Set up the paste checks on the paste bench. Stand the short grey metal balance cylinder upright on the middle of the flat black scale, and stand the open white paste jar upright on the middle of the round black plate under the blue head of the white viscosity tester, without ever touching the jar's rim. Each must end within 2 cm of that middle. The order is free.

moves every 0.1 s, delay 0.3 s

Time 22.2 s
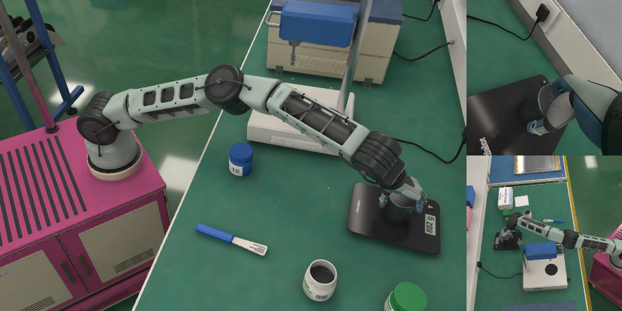C545 R602693403500600500600500509068t513504604i518586605m503584605r489580602l477580590e500655469

Rt500501501
Ri500498501
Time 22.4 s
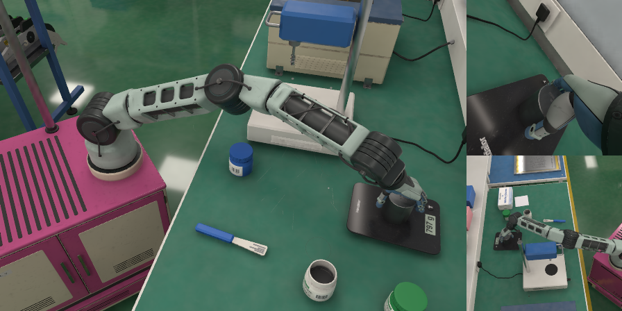C545 R602693403500600500600500509081t513493603i518590604m503588605r489586602l477583588e500655469

Ri500497501
Ri500496501
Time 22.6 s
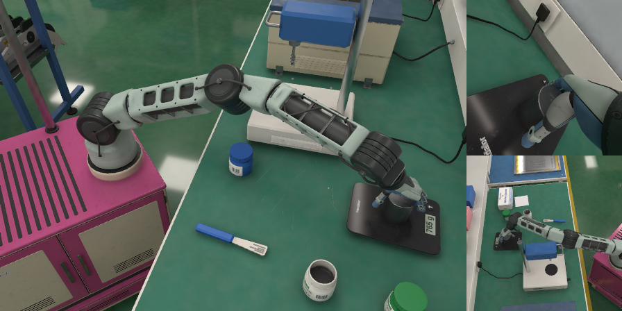C545 R602693403500600500600500509081t513487602i518592603m503589605r489589602l477585587e500655469

hold
hold
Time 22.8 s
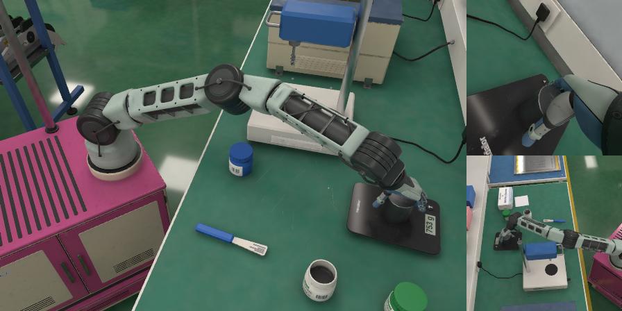C545 R602693403500600500600500509081t513489603i518592603m503589605r489590602l477586587e500655469

R499498500i500499500
Ri500498500
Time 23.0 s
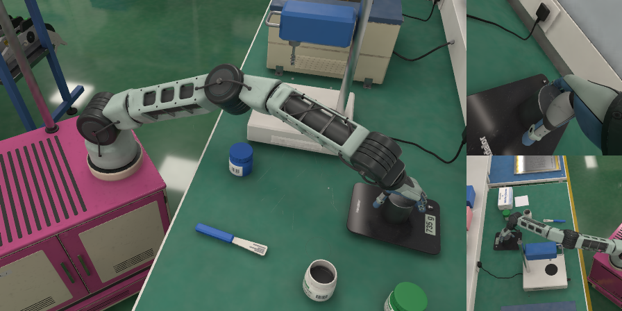C545 R602693403500600500600500509081t513489603i518589604m503589605r489590602l477586587e500655469

Ri500497501
Ri500497501
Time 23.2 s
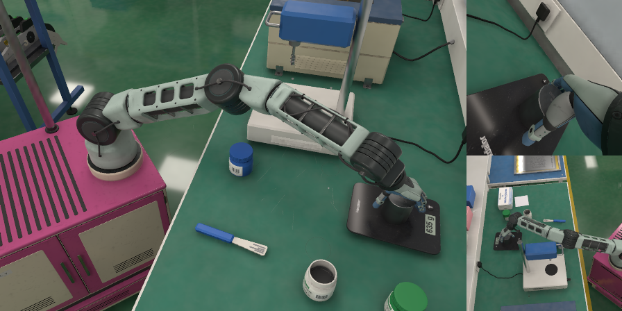C545 R602693403500600500600500509081t513489603i518589604m503589605r489590602l477586587e500655469

Ri500501501
hold
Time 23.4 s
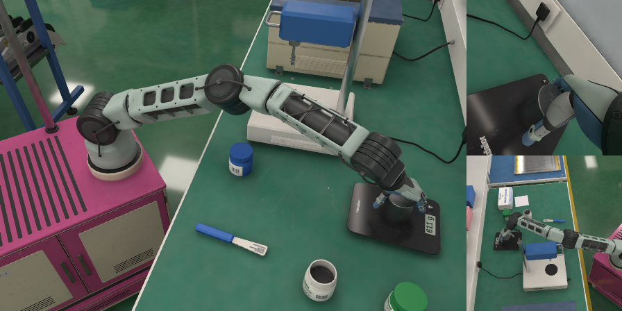C545 R602693403500600500600500509081t513489603i518588604m503589605r489590602l477586587e500655468

Ri500502500
hold
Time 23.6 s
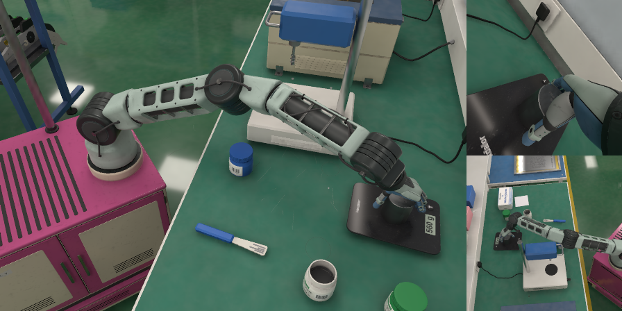C545 R602693403500600500600500509081t513489603i518587604m503589605r489590602l477586587e500655468

hold
R498490500
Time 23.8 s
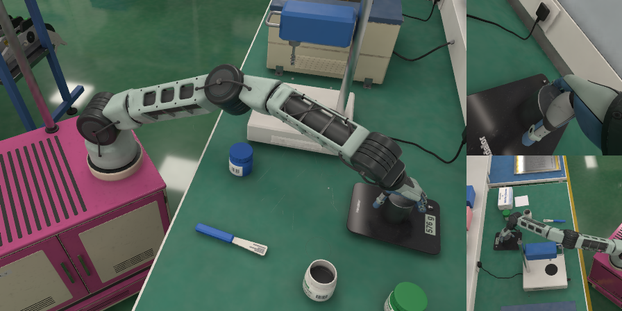C545 R602693403500600500600500509081t513489603i518589604m503589605r489590602l477586587e500655468

R498480500
R499468501
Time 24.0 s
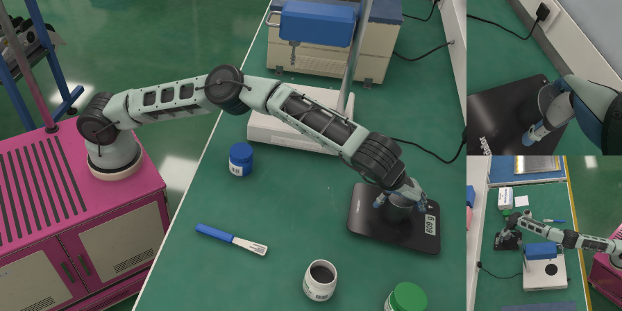C545 R602693403500600500600500509081t513489603i518590604m503589605r489590602l477586587e500655468

R498462500501501500500
R491459492504504500500
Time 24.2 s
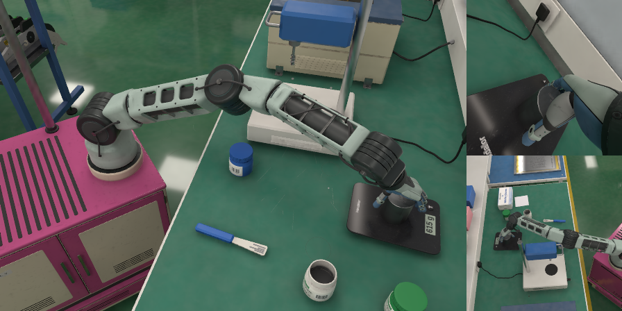C545 R602692403500600500600500509081t513489603i518590604m503589605r489590602l477587586e500655468

R484461484508506500500
R475468475512509500500e486499467
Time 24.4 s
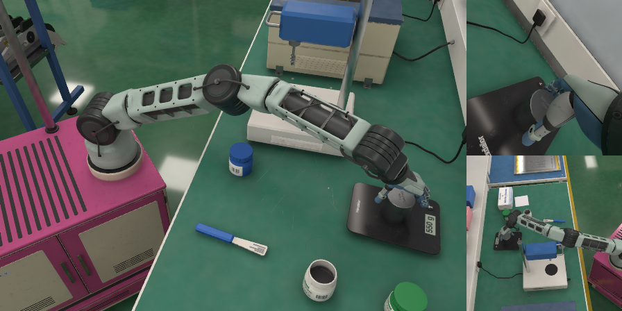C545 R602686403500600500600500509081t513489603i518589604m503589605r489590602l477587586e498654466

R469475468514511500500
R465482463515510499500
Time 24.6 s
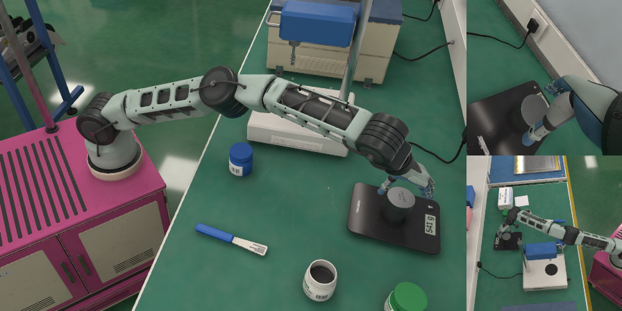C545 R600677401500600502600500506081t513489603i518589604m503589605r489590602l477587586e496653461

R462488460516510498500
R462495459516509498500
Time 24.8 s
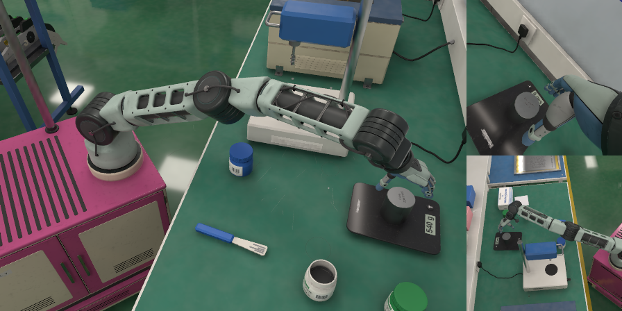C545 R595670396500599511600500500081t513489603i518589604m503589605r489590602l477587586e493652454

R462496458515508498500
R462499457514508498500
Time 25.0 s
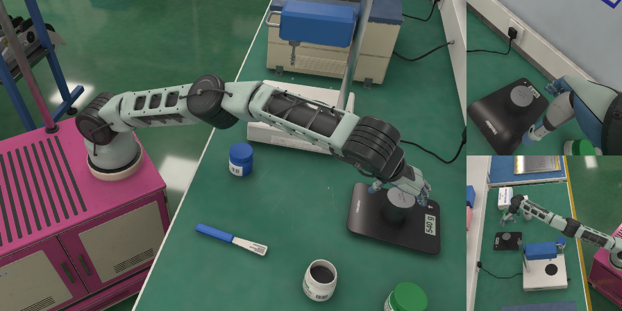C545 R588666389502598521600500492081t513489603i518589604m503589605r489590602l477587586e489651448

R461501457514508497500e481506469
R460502457514509496500e481507470
